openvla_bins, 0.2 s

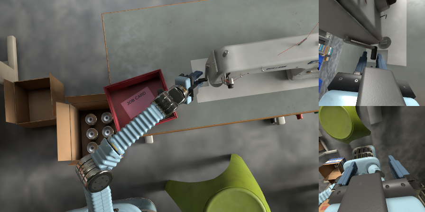R 208 773 887, 0 18 98, 14 97 -18, 94. L 148 -104 1154, 58 -46 67, 11 86 50, 30. Camera 1962, 0 -18 -98

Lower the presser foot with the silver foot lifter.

128 128 128 128 128 128 255 121 135 119 128 128 128 80
